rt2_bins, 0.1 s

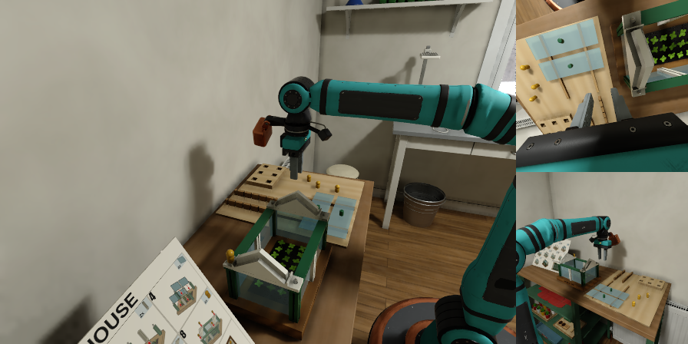R 582 -42 214, -1 1 -100, 11 99 1, 33. Camera 423 697 620, 31 -83 -47, -94 -33 -4

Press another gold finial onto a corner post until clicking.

0 121 110 125 128 128 128 179
